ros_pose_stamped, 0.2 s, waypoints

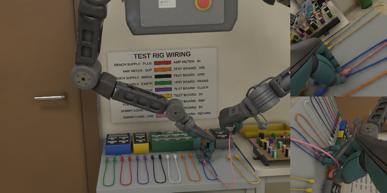R 55 -182 149, 65 -20 -74, 28 96 -1, 0, tips 15 38 124, 16 56 125, 6 44 64, -10 42 56. L 145 -101 16, 0 0 -100, -3 100 0, 1, tips 15 -35 125, 16 -59 126, 6 -44 74, -10 -40 66. Base. Camera -1296 153 610, 97 -3 -23, -4 -100 -4
right_pose: {position: {x: 0.0554, y: -0.1824, z: 0.1487}, orientation: {x: 0.132, y: 0.922, z: -0.055, w: 0.359}}
right_gripper: {position: 0.0000}
right_thumb: {thumb_x: 0.0151, thumb_y: 0.0384, thumb_z: 0.1239}
right_index: {index_x: 0.0162, index_y: 0.0558, index_z: 0.1247}
right_middle: {middle_x: 0.0064, middle_y: 0.0443, middle_z: 0.0639}
right_ring: {ring_x: -0.0102, ring_y: 0.0424, ring_z: 0.0564}
left_pose: {position: {x: 0.1449, y: -0.1013, z: 0.0156}, orientation: {x: 0.015, y: -1.000, z: -0.002, w: 0.000}}
left_gripper: {position: 0.0011}
left_thumb: {thumb_x: 0.0151, thumb_y: -0.0351, thumb_z: 0.1253}
left_index: {index_x: 0.0156, index_y: -0.0587, index_z: 0.1261}
left_middle: {middle_x: 0.0064, middle_y: -0.0438, middle_z: 0.0741}
left_ring: {ring_x: -0.0099, ring_y: -0.0401, ring_z: 0.0659}
base: {forward: 0.0000, left: 0.0000, turn_left: 0.000}

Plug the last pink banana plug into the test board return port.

right_pose: {position: {x: 0.0553, y: -0.1824, z: 0.1489}, orientation: {x: 0.132, y: 0.922, z: -0.055, w: 0.359}}
right_thumb: {thumb_x: 0.0159, thumb_y: 0.0447, thumb_z: 0.1218}
right_index: {index_x: 0.0172, index_y: 0.0498, index_z: 0.1227}
right_middle: {middle_x: 0.0063, middle_y: 0.0442, middle_z: 0.0637}
right_ring: {ring_x: -0.0101, ring_y: 0.0420, ring_z: 0.0569}
left_pose: {position: {x: 0.1448, y: -0.0999, z: 0.0136}, orientation: {x: 0.015, y: -1.000, z: -0.004, w: 0.000}}
left_gripper: {position: 0.0000}
left_thumb: {thumb_x: 0.0161, thumb_y: -0.0461, thumb_z: 0.1223}
left_index: {index_x: 0.0176, index_y: -0.0487, index_z: 0.1231}
left_middle: {middle_x: 0.0064, middle_y: -0.0438, middle_z: 0.0721}
left_ring: {ring_x: -0.0099, ring_y: -0.0401, ring_z: 0.0639}
